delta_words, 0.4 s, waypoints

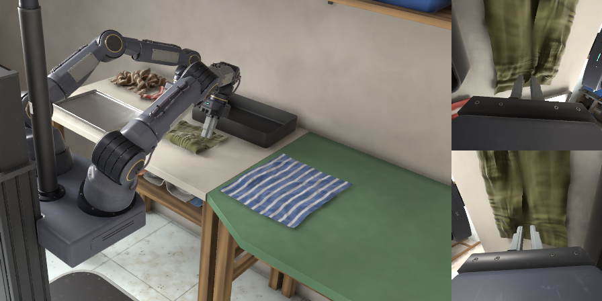R -8 887 1705, -27 91 -33, 57 42 70, 15. L -148 885 1823, -27 90 -33, -57 -43 -70, 15. Base. Camera 919, 3 49 87, 100 -7 0

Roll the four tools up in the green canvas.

R right 35 up 10 away 24 tipaway 13 tipright 11 open 6 L right 26 up 9 away 26 tipaway 14 tipright 11 open 5 B500500500
